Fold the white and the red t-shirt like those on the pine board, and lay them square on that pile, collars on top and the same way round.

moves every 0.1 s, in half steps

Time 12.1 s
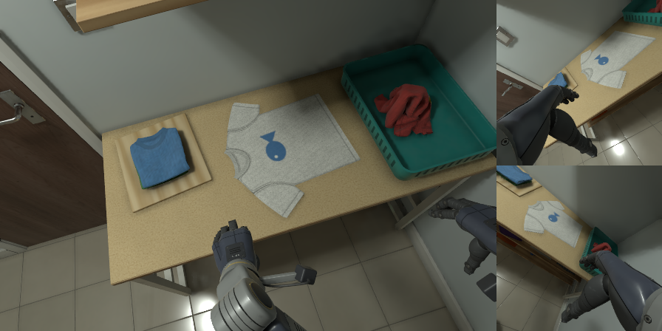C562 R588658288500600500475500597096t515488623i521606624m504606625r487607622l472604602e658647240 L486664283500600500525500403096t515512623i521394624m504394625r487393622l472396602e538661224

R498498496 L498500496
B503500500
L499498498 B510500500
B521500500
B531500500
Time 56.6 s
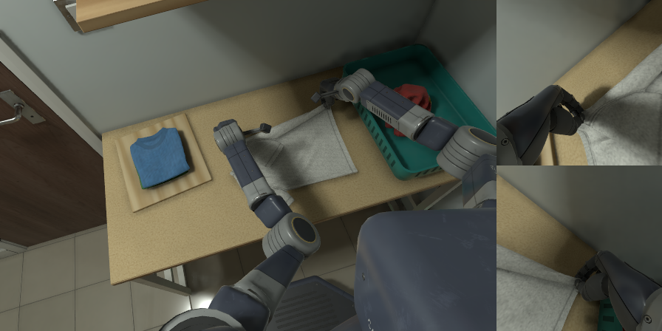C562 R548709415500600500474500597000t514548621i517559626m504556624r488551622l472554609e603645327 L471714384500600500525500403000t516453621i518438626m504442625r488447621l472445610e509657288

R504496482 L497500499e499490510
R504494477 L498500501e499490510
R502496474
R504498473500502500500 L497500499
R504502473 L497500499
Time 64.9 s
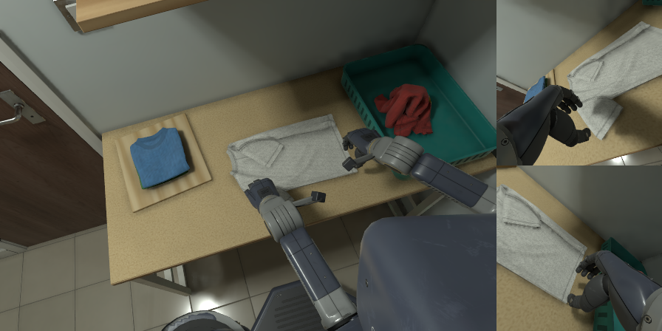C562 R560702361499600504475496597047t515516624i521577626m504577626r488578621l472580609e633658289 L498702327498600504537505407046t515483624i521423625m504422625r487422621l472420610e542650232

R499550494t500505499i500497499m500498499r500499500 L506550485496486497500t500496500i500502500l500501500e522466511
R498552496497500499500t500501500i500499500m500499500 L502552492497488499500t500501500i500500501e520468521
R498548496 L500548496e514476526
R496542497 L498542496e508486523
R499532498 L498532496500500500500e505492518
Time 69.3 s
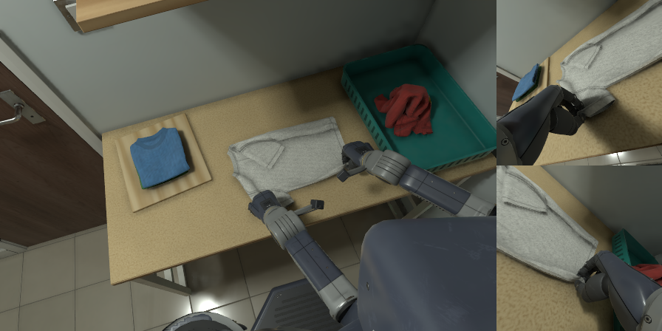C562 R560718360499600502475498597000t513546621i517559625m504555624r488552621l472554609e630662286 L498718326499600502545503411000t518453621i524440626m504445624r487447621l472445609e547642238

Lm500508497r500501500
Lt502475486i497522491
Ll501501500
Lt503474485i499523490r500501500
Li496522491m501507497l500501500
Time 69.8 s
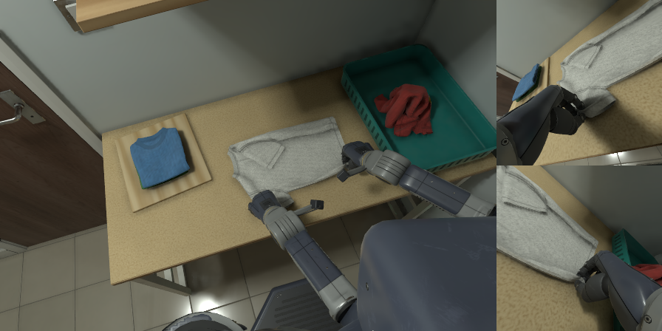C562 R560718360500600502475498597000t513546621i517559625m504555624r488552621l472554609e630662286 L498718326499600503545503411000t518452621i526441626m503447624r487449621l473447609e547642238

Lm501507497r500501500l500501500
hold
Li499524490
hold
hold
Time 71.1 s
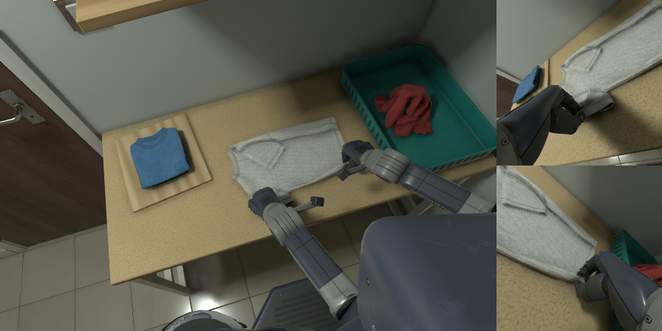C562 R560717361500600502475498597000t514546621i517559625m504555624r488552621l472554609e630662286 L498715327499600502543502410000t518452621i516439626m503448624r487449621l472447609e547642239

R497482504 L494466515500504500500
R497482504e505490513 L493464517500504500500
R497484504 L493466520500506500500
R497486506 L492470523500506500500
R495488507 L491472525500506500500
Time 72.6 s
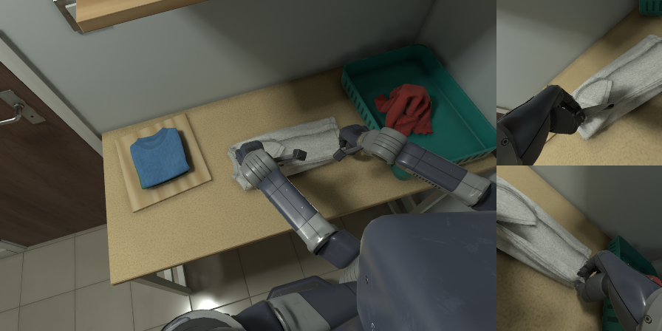C562 R558710370500600500475500597000t514546621i517559625m504555624r488552621l472553609e628658297 L491697354500600500524500403000t518451621i516438626m503448624r487449621l472447609e542641266

R496500509 L490508535497508499500
R494500510497500499500 L488512536497510499500
R497500511497500499500 L488516536497508499500
R496502509497500499500 L488518536497508499500
R496502509497500499500 L489520534497508499500
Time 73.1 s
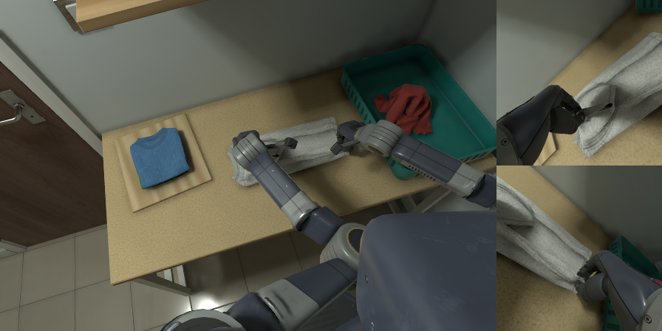C562 R557711373501600497475503597000t514546621i517559625m504555624r488552621l472553609e626657301 L489701364501600496516496401000t518451621i516438626m503448624r487449621l472447609e535642277

R496502509497500499500 L490522533499508498500
R496504509497500499500 L489522531500508500500
R496506509497500499500 L490522528498508501500
R496506509497500499500 L492526527497508499500e470498532
R498508508497500499500 L492526523497508499500
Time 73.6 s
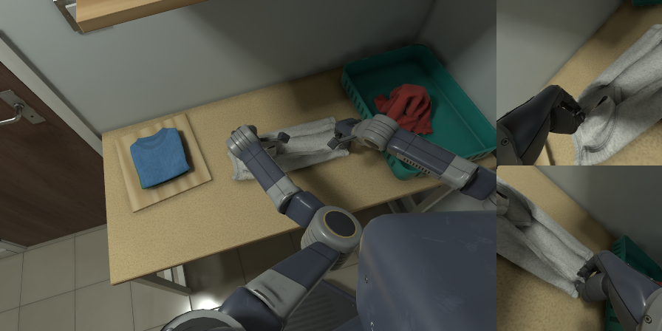C562 R556713376501600493475507597000t514546621i517559625m504555624r488552621l472553609e624656304 L486709374501600493508493401000t518451621i516438626m503448624r487449621l472447609e527643286

R497508506497500499500 L493522517497506499500
R497506504 L495518512497504499500
R498504501499500498500 L497512506
R497500499 L498506501
hold
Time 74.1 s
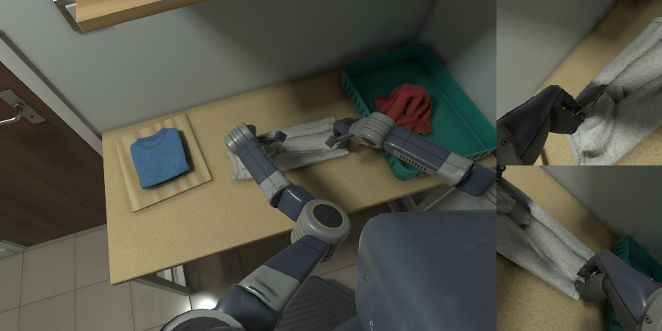C562 R556714377502600492475509596000t514546621i517559625m504555624r488552621l472553609e623656306 L485713376501600491505491401000t518451621i516438626m503448624r487449621l472447609e522644289

hold
L499498498500502500500
hold
hold
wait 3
R500500496 L498500492
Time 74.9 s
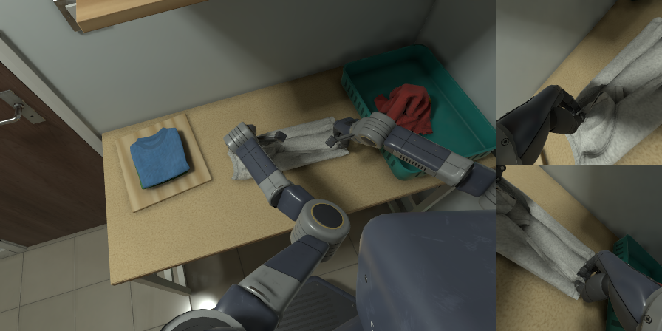C562 R556714377502600492475509596000t514546621i517559625m504555624r488552621l472553609e623656306 L485713376501600491504491400000t518451621i516438626m503448624r487449621l472447609e522644290

L498502488
R500500496 L500502487
R499500494 L500502487
R499502494 L499502485
L498502488
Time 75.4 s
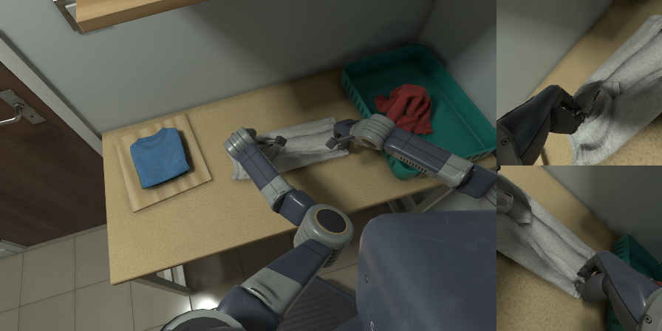C562 R556715377502600492475509596000t514546621i517559625m504555624r488552621l472553609e623656306 L485714373501600491504491400000t518451621i516438626m503448624r487449621l472447609e523645287

L498500492
hold
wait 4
L497498499
hold
hold
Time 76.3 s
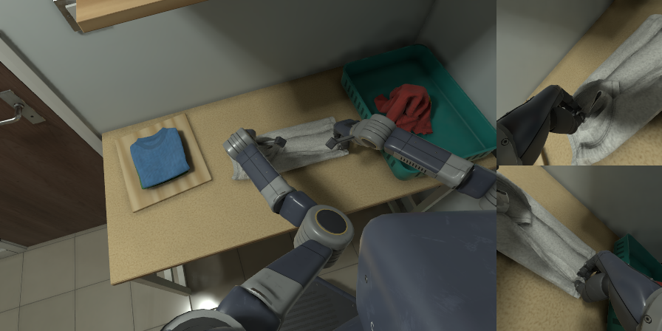C562 R556715377502600492475509596000t514546621i517559625m504555624r488552621l472553609e623656306 L485714373501600491504491400000t518451621i516438626m503448624r487449621l472447609e523646287

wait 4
Rt505522489i503480492l500501500 Lt501478488i504523491m501505497
Rt503510496i503486495m500496498r500503500l500503500 L501498497t499491496i504518494m501501499r500497500l500497500
Rt501496502i502496499m500501500r500505500l500505500 Lt497506502i503508498m501496501r500494500l500494500
Rt500490504i500499500m500502501r500506500l500506500 L499500498t494512504i500504499m500493503r500493500l499493500
Rt500489504m500502501 Lt493514503i500505498m500493502l500495500
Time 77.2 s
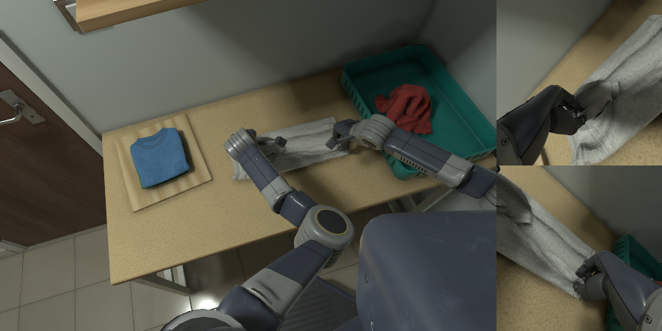C562 R556715377502600492475509596002t515540623i521557625m504556625r488557621l472558609e623656306 L485714373501600491504491400001t517459624i521442626m504445625r487443621l472441609e523646287

Rt500490503 L499498498t495511502m500495502
Rt500494501i500503500m500503500r500503500l500503500 Lt498507500i500499499m500495500r500497500l501497500
R500498500t500498500 L500498500t501502500i500497500m500497500
R498498501t500497499i500505500m500505500r500505500l501505500 L499500503t501503500i500494501m500496500r500495500l500495500
R496498502 L499498503t501502500
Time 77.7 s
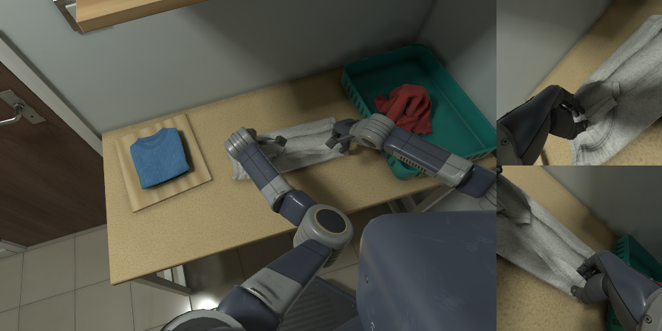C562 R556715377502600492475509596013t515533624i521561625m504561625r488561621l472563609e623656306 L485714374501600491504491400014t515468625i521439625m504438625r487439621l473437609e523646287

R497500504t500495500i500505500m500505500r500505500l500506500 L499498503t500504500i500494501m500496500r500495500l500495500
R497498504l500504500 L499498503i500496500
R497498504t500495500i500505500m500505500r500505500l500505500 L497498504t500505500i500495500m500495500r500495500l500495500
R497498504e499492510 L498498505
R497498504t500495500i500505500m500505500r500505500l500505500 L498500505t501506500i500495500m500495500r500495500l500495500
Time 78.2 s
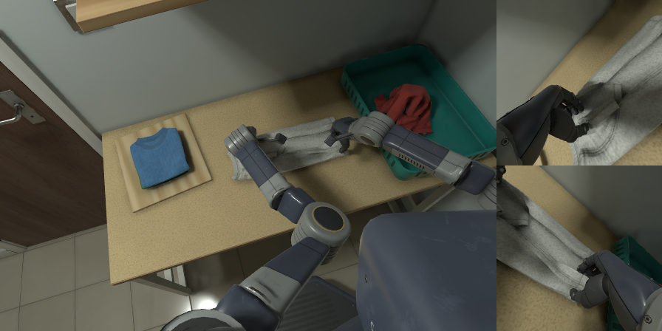C562 R555715379502600492475509596026t515526624i521567625m504567625r488568621l473570609e622655307 L485714376501600491504491400026t514474625i521433626m504433626r487432621l472430609e522645289

R497498506500500500500i500504500m500504500r500504500 L497500506
R497498506t500494500i500505500m500505500r500505500l500505500 L497498506t500505500i500495500m500495500r500495500l500495500
R497498506t500496500i500504500m500504500 L497498506
R496496509t500494500i500505500m500505500r500505500l500505500 L495496507t500505500i500495500m500494500r500494500l500494500
R495494512 L494494510m500496500r500496500l500496500
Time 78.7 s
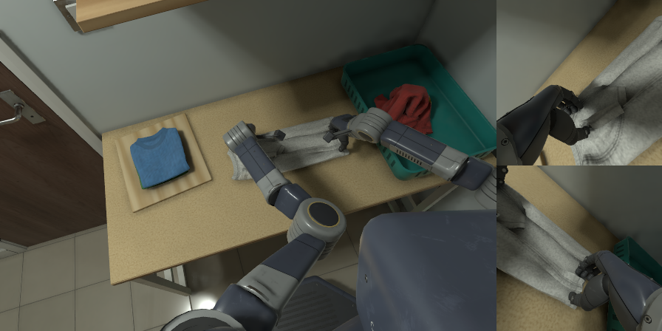C562 R555715381502600491475509596038t515520624i521573625m504573625r488574621l473576610e621654309 L485714378501600491504491400037t515479625i521427626m504427626r487426621l472424609e520645290

R494488515t500495500i500505500m500505500r500505500l500505500 L494488515t500506500i500495500m500495500r500495500l500495500e491486516
R494478519r500504500 L493478517t500504500i500496500
R495472516t500497500i500504500m500504500r500504500l500504500 L494470515t500504500i500496500m500497500r500497500l500497500
R498470508503496501500i500502500m500502500r500502500 L496468505503504501500
R498468501503494501500 L493466495504508500500
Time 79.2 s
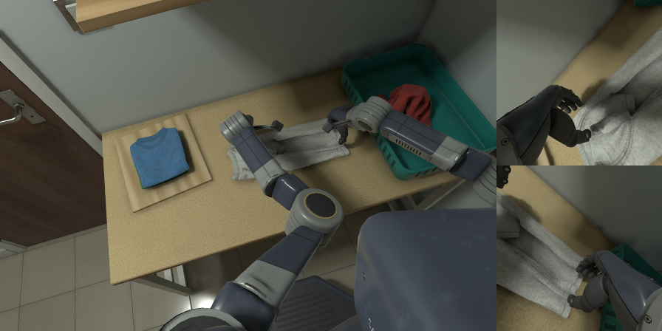C562 R554708386502600492473508596049t515515624i521579625m504579625r488580621l472582610e620652313 L483707382500600492502492400050t515486625i521421626m504421626r487421621l472419609e519641294

R502466499503494501500e512482505 L488466486504510500500
R504464498504492503500t500499500 L481464481504510500500m500499500r500499500l500499500
R506464499505492502500 L476462477504510498500
R507462501505492502500 L470460471504510498500
R510458501503492501500 L466458466504510500500e503486505
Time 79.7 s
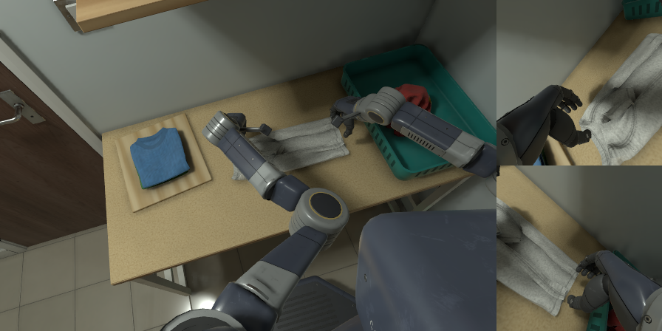C562 R556699387501600496466504594050t514514624i521579625m504579625r488580621l472582610e624648313 L477697376500600496492496400051t515486625i521421626m504420626r487420621l472418609e521639293

R510456501503492501500i500501500m500501500r500501500 L462454459504510500500
R511454499503492501500 L458452452502510499500
R512454500503494501500 L458454448502510499500
R510458501503494501500e515476503 L461458449502508499500
R509464500503494501500 L466464455502506499500
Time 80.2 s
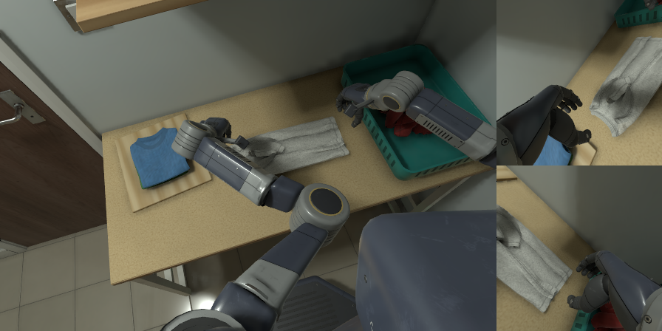C562 R559687387500600499460501591051t514514624i521580625m504580625r488581621l472582610e629642313 L466684364500600500484500401051t515486625i521421626m504420626r487420621l472418609e521637295

R506474499503496501500 L475472466502504499500
R504484498 L484484479
R501492497 L493494490500502500500
hold
L498500496
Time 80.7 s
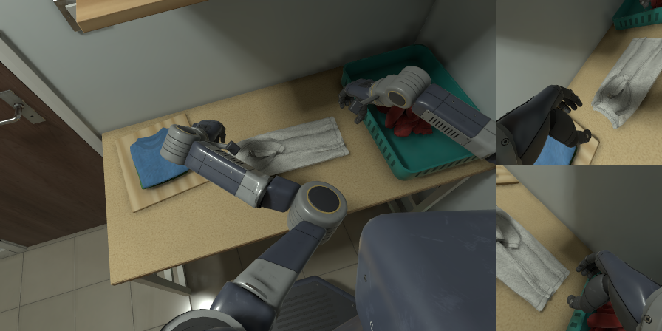C562 R560684388500600500458500591051t514514624i521580625m504580625r488581621l472582610e630641312 L464681360500600500482500402051t515486625i521421626m504420626r487420621l472418609e520636295

Le500492504
hold
hold
L505500497500498500500
L514504497498498501500
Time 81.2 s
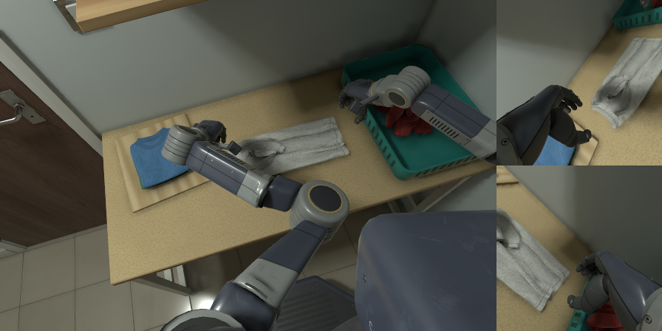C562 R560684388500600500458500591051t514514624i521580625m504580625r488581621l472582610e630641312 L465682360500600500482500402051t515486625i521421626m504420626r487420621l472418609e521635295

L525508496498498501500
L533510493497496499500
L537516493496496500500
L540520494496496500500
L541520496496496500500
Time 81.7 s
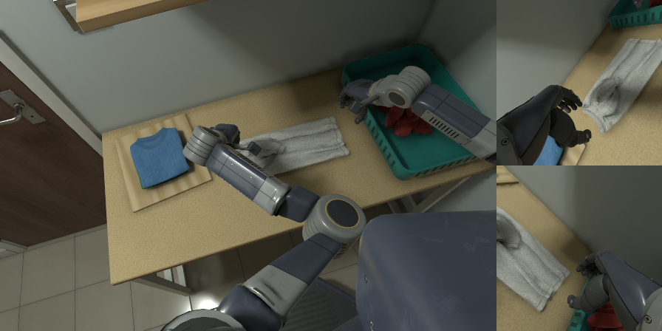C562 R560684388500600500458500591051t514514624i521580625m504580625r488581621l472582610e630641312 L475686359500600496486496401051t515486625i521421626m504420626r487420621l472418609e527637289

L537520496496494500500e522502477
L534522495e520500478
L532524496497496499500
L530526497496496500500
L529526498496496502500
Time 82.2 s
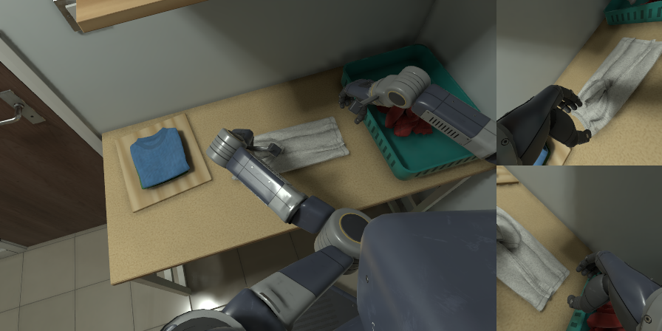C562 R560684388500600500458500591051t514514624i521580625m504580625r488581621l472582610e630641312 L483692358500600493490493401051t515486625i521421626m504420626r487420621l472418609e532639283

L526526497496494502500
L523528497496494500500
L518528499496496500500
L516528500497496499500
L515530499497496499500e501502497
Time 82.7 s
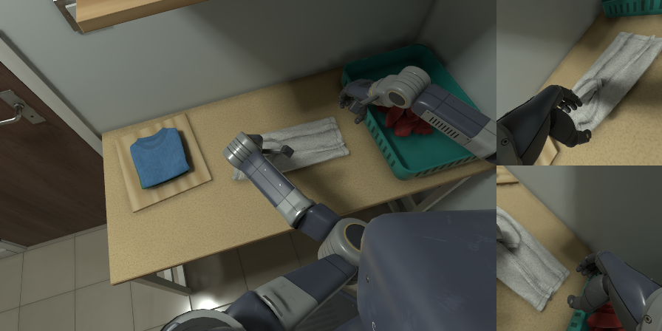C562 R560684388500600500458500591051t514514624i521580625m504580625r488581621l472582610e630641312 L490701359500599488495488401051t515486625i521421626m504420626r487420621l472418609e534641279

L511530499496496500500
L509532500498496501500
L504536500498496501500
L502540499
L501540502
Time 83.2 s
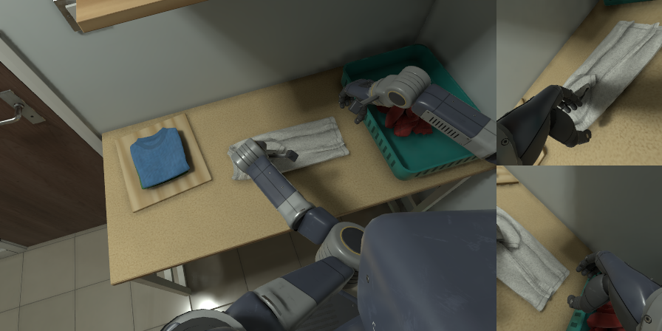C562 R560684388500600500458500591051t514514624i521580625m504580625r488581621l472582610e630641312 L492710359499599486498486401051t515486625i521421626m504420626r487420621l472418609e533644278

L503528505
L502512512
L500502525
L499498537e481488533
L498498542e479486537
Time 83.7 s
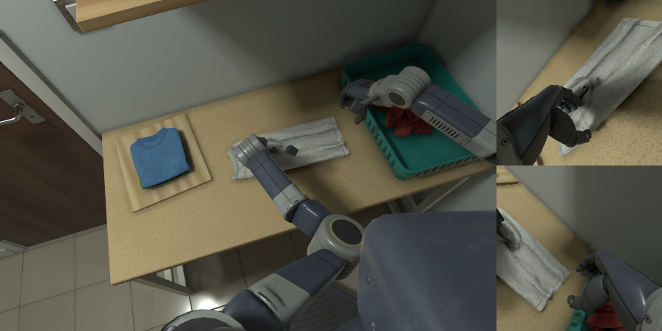C562 R560684387500600500459500591051t514514624i521580625m504580625r488581621l472582610e630641312 L493715366500599486498486401051t515486625i521421626m504420626r487420621l472418609e529645282

L497498545e473490535
L498500542e473492533
L499500539
L499498539
L499498537
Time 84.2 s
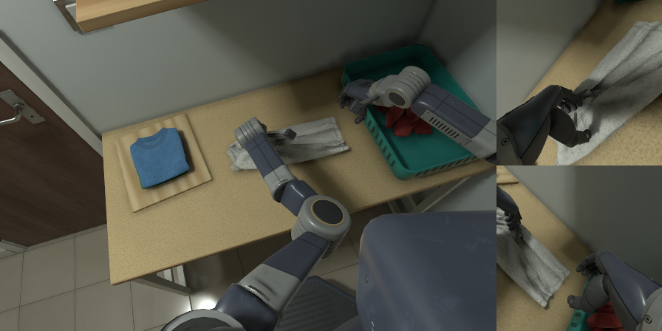C562 R560684387500600500458500591051t514514624i521580625m504580625r488581621l472582610e630641312 L493715378499599486498486401050t515486625i521421626m504420625r487420621l472418609e522642291

L500496530
L499488523
L498472517
L500460512502504499500
L504458507506514499500
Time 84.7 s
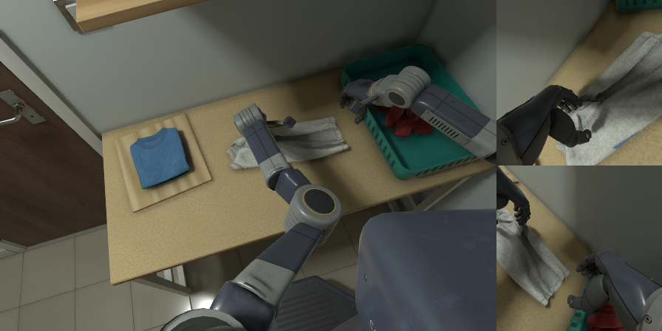C562 R560684388500600500458500591051t514514624i521580625m504580625r488581621l472582610e630641312 L493708385499599487495487401051t515486625i521421626m504420626r487420621l472418609e518639295

L507460505511522499500t500499500i500501500m500501500r500501500l500501500e506480506
L511464503511526496500
L511464503511526496500t500498500
L511468503511524499500t500499500
L513472502508522498500
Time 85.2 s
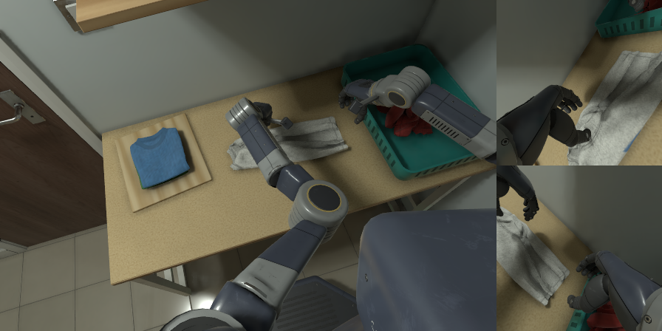C562 R560684388500600500458500591051t514514624i521580625m504580625r488581621l472582610e630641312 L496700386499600497474497404048t515485625i521421626m504421626r487421621l472419609e520635296

L512478500506516499500
L506484499504510500500
L504492498
hold
hold
R494502497i500499500m500499500r500499500 L495498496502498499500t500499500i500501500r500501500l500501500
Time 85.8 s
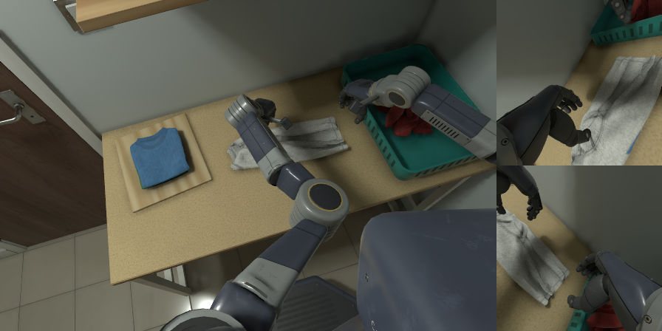C562 R560684388500600500458500591051t514514624i521580625m504580625r488581621l472582610e630641312 L498696387500600500465500406048t515485625i521421626m504421626r487421621l472419609e521634296

R490506494500502500500t501501500i500499500r500497500l500498500 L493500492502494499500t500494499i500504499m500502499r500503500l500503500
R484510491500504500500t501506500i500497500m500498500 L493502490500488500500t500497500i500503500m500503500
R480516488500504500500t500503500i500497500m500496500r500497500 L492502489500484500500t500493499i500504499r500505500l500504500
R478520489500504500500t500507499i500496499m500498499r500497500l500497500 L489504488500482500500t500499500i500502500m500502500r500503500
R477524487502506499500t501516497i500491499m500494499r500495500l500494500 L486506487500480500500t500495500i500503500r500505500l500505500e511500492
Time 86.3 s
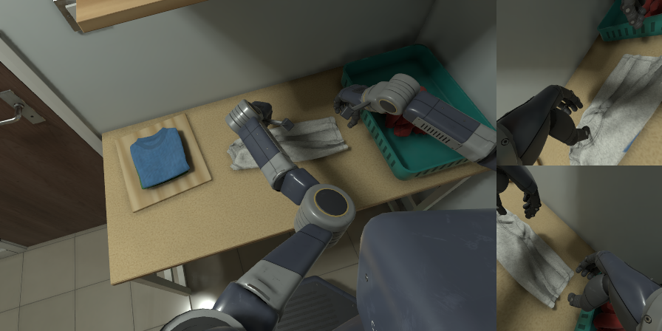C562 R556687386500600500461500592044t515518624i521577625m504577625r488577622l472580610e628644313 L496697386500600500475500403040t515479624i521425625m504424625r487425621l472422609e523636293

R477526487502506499500t500501500i500499500m500499500l500495500 L488510486500480500500t501484497i500508499m500505499
R480528488500506500500t501509499i500495500m500496500r500495500l500494500 L489512488500480500500t500497500i500504500m500505500r500505500l500505500
R483528489500506500500t499497502i500499501r500497500l500499500 L490514490500480500500i500503500
R483530489500506500500t500501500i500496500m500495500r500495500l500496500e487514500 L492516489500480500500t499503502i500502501m500504501r500504500l500504500
R483530489500506500500t499499501i500496501l500496500e487514500 L494516489500480500500m500504501
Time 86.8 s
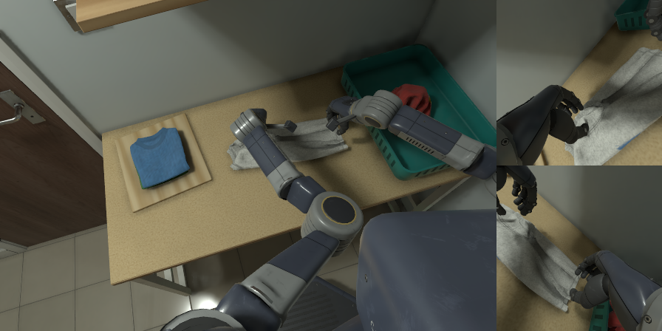C562 R551695383500600500466500594030t515527624i521571625m504573625r488571622l472573610e624649313 L493701383500600500494500400029t515474624i521431625m504429625r487431621l472429609e526637290

R486530492500506500500t500503500i500495500m500496500r500495500e486516499 L493518490500478500500t500497500i500501500m500501500r500504500l501504500
R489532492500506500500i500495500m500496500r500496500l500496500e486518496 L493520490500478500500t501484496i500508498m500505498
R491532491502506499500t500504500i500494500m500496500r500495500l500495500e486518496 L495522491500480500500t500495500i500505500m500506500r500504500l500505500
R491534491502506499500t500504500m500496500l500495500e487518493 L496522493500480500500i500503500m500505500r500503500
R493534492500506500500i500496500m500496500r500496500l500495500 L498522492500480500500t500503502i500501501m500504501r500504500l500504500
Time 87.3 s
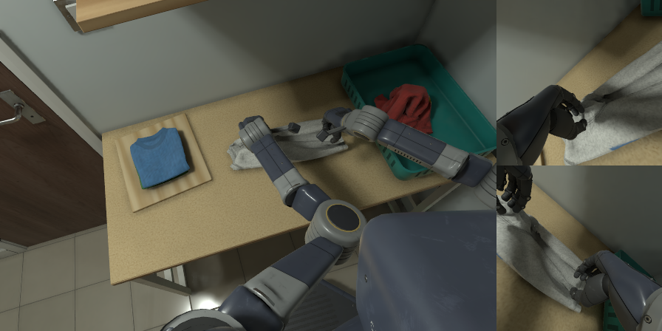C562 R547706382500600500473500596020t515530624i521563626m504566625r488563622l472566610e620654311 L492707381500600500517500401014t515466624i521438625m504437625r487436621l472435609e528639287

R496534493t500504500m500496500 L499524494500484500500t500498500m500501500
R500534496500502500500i500498500m500496500r500498500 L499526494500490500500t501489497i500506499m500503499
R500532496t500504499i500497499m500499500 L499528494t500498500i500501500m500501500r500501500l500501500
R500530496t501511497i500493498m500498499 L500528496t501494498i500503499m500503499r500505500l500505500
R501522497t500501500i500498500m501500500r500495500l500495500 L498522496t499506502i500499501m500501501r500501500l500501500
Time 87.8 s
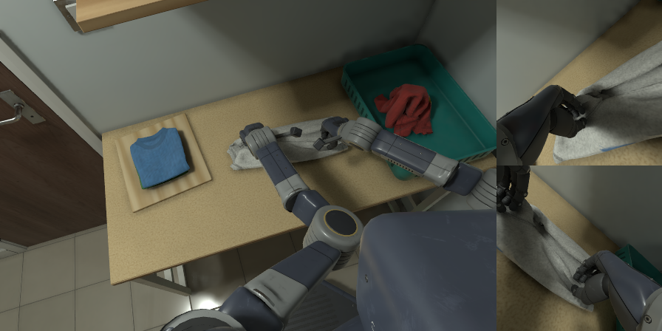C562 R547715381500600500474500597009t516536623i521558625m504562625r488561621l472563610e618658309 L492715380500600500525500403006t515462623i521441625m504439625r487440621l472438609e527643286

R500514496t500504499i500498500m500499500 L498514496m500501500e494502506
R498506496t500505498i500497499m500498499r500495500l501495500 L498506496r500498500
Rt500506498m500497499r500497500
Rt500502500i500498500m500498500 Ll500499500
Rt500499501i499500500m500500501 Lt500503500
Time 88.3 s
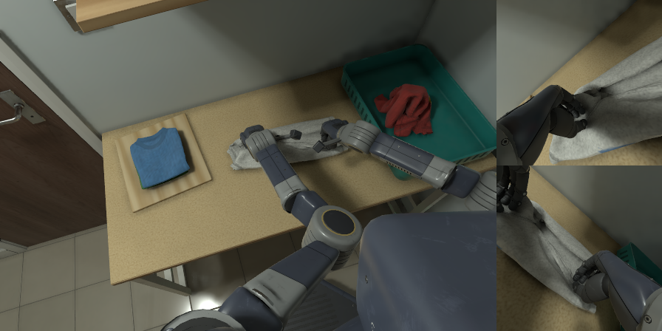C562 R547718381500600500474500597001t516541623i521555625m504559624r488555622l473557610e617659308 L492717380500600500525500403009t515465624i521441625m504441625r487440621l472438609e527643286

Rt500498501l500499500
Rm500500501r500498500l500498500 Li500499500
Rt500498500 Lt500503501
Rt499497501i501501501r500499500 Li500498500m499499501
R500500496 L500500496t500503501
Rt499497501 L500500491t500503500
R500500496r500499500 L502502487
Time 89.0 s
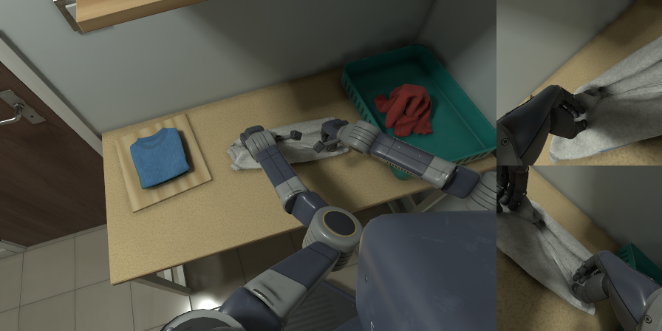C562 R547717380500600500475500597005t515538624i521556625m504559625r488553622l473555610e618659308 L492717379500600500525500403011t515465624i521440625m503440626r487440621l472438609e527643285

R501500493l500499500 L503502485i501499500
R501500490 L502500483m501500500
R500500491e503498501 L501500481
R500500491e503496501 L503502480t500501500m501502499r500505500l500505500
R500500491 L501502481t500495499i499503499m500503499
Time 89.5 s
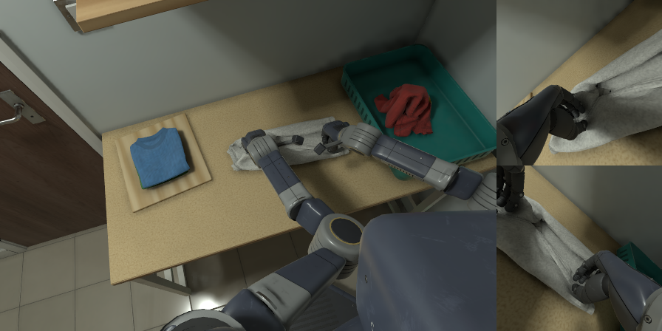C562 R548717379500600500474500597006t515537624i521556625m504559625r488552622l473554610e618659307 L493717375500600500525500403011t515466624i522439625m504440625r487442622l472440609e529644282

R500500491 L501502481t501490497i499505498m500504498l500505500
R500500491 L503502480500498500500t501489497i499507498m500504499
R501500490 L504500482t501493498i500504499m500502499
R501500490 L502498483t500498500
R501500493 L502500483t500500501i500501500m500501500r500501500l500501500
